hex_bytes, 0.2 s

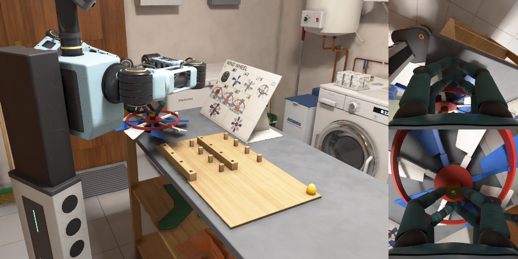R -178 474 1388, 0 100 0, -98 0 22, 24, tips 18 -19 131, 19 20 131, -19 8 127, -19 -7 127. L -289 508 1498, 13 99 -11, 66 0 75, 0, tips 19 5 130, 19 -8 130, -19 -7 130, -19 7 130. Base. Camera 553, 0 37 93, 100 0 0

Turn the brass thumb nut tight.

8067EE7F7802806929EB67FF7E080980083580980082E8118007D2811800800800800800800FFF800800800800800800800800800800800800800800800
